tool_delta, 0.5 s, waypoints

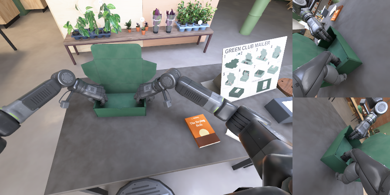R -5 551 435, -1 96 26, -100 0 -3, 32, tips 15 24 124, 23 70 125, 6 70 125, -10 40 65, -21 39 59. L -240 561 429, -6 97 22, -100 -5 -3, 6, tips 14 -28 124, 22 -49 123, 6 -49 122, -11 -43 53, -23 -42 51. Base. Head -10 48. Camera 596, 0 77 64, 100 -1 0

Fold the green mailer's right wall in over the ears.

R503499511501502500501t500499500i500499500m501500499r500501507l500500500 L501504492503500499517t501509499i502485501m500484501r500500504l501502502 B500500500 E504499
